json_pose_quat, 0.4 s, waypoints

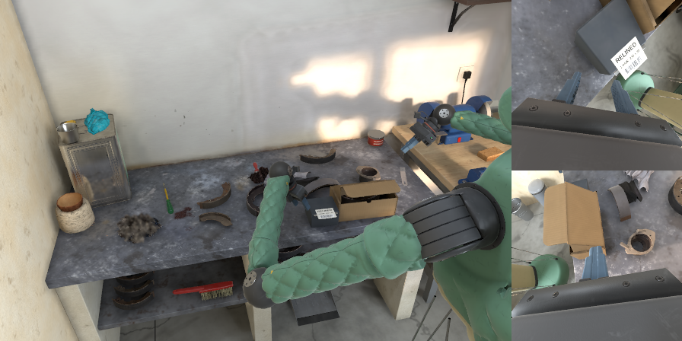R 776 -267 259, 13 70 -70, 98 -18 0, 0. L 775 221 116, -2 -45 -89, -90 -38 21, 55. Base. Camera -413 845 1209, 78 -28 -57, -36 -93 -4
{"right": {"position": [0.776, -0.267, 0.259], "rotation": [0.244, -0.710, -0.590, -0.297], "gripper": 0.000}, "left": {"position": [0.775, 0.221, 0.116], "rotation": [0.198, 0.822, -0.521, 0.115], "gripper": 0.055}, "base": [0.000, 0.000, 0.000]}

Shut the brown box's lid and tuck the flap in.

{"left": {"position": [0.799, 0.225, 0.115], "rotation": [0.237, 0.673, -0.679, 0.172]}}
